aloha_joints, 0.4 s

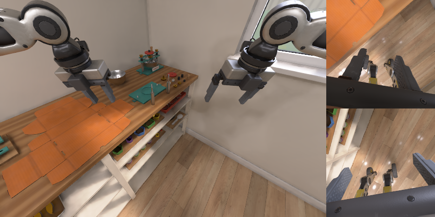R joints 103 55 -87 113 97 -91 58, 429 -205 248, 17 9 -98, 1 -100 -9, 110. L joints 109 54 -94 113 99 -87 59, 429 197 248, 18 -9 -98, -2 -100 9, 50. Torso joints 481. Base. Head 0 42. Camera 123 0 480, 74 0 -67, 0 -100 0
[1.904, 0.945, -1.637, 1.973, 1.725, -1.514, 1.026, 0.45, 1.801, 0.964, -1.512, 1.972, 1.687, -1.580, 1.016, 1.00, 0.481, 0.000, 0.000, 0.000, 0.001, 0.735]

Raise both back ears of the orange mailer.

[1.906, 0.948, -1.636, 1.979, 1.726, -1.515, 1.029, 0.45, 1.803, 0.966, -1.511, 1.978, 1.688, -1.581, 1.019, 1.00, 0.481, 0.114, 0.001, 0.009, 0.001, 0.734]
